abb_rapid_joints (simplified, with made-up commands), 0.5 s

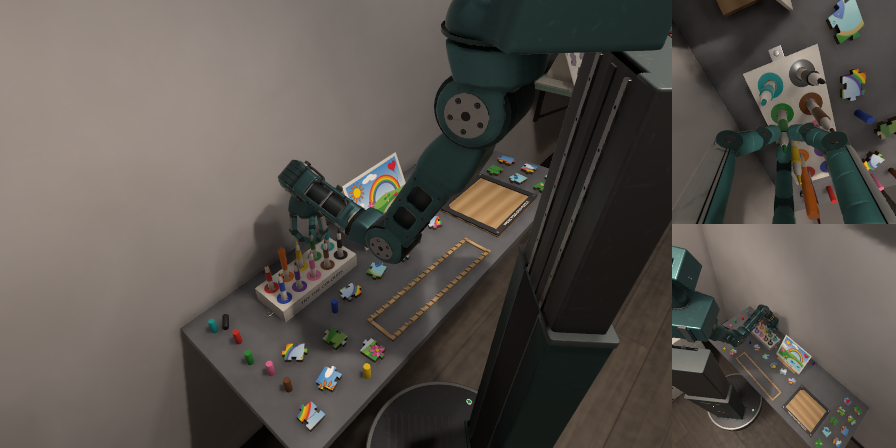R joints 33 18 90 -31 -85 -128, 413 -275 116, -2 4 -100, -3 100 4, 10, tips 0 -14 151, 11 7 152, -12 7 152. Torso joints 786. Base. Camera 204 564 873, 12 -76 -64, -99 -11 -7
MoveAbsJ [32.7,17.7,89.5,-30.7,-85.2,-128.1], v10, fine, tool0;
g_MoveTo 10.3;
Set_thumb [0.0,-13.5,151.5];
Set_index [11.5,6.6,152.3];
Set_middle [-11.8,6.8,152.3];
Set_torso [786.2];
Set_base [0.0,0.0,0.0];

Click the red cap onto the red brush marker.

MoveAbsJ [33.1,18.6,91.0,-30.5,-87.0,-129.6], v30, fine, tool0;
g_MoveTo 34.9;
Set_thumb [0.0,-26.3,152.5];
Set_index [22.7,12.8,152.2];
Set_middle [-22.0,12.9,152.2];
Set_base [0.3,0.0,0.0];
